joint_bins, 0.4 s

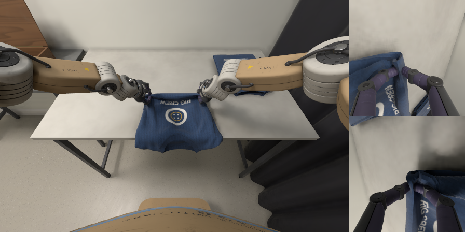R joints 91 8 -124 70 -35 -25 -29, 615 -126 65, 67 8 -74, -74 0 -67, 1, tips 0 0 144, 0 18 144. L joints 91 13 -125 72 -24 -20 -36, 616 120 62, 65 -22 -73, 74 -1 67, 2, tips 0 -3 143, 0 -21 145. Torso joints 504. Base. Head 0 53. Camera 97 0 565, 60 0 -80, 0 -100 0

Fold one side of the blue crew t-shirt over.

123 123 126 113 136 131 122 0 128 128 128 128 128 128 122 123 126 111 135 133 122 0 128 128 128 128 128 128 128 128 128 128 128 128
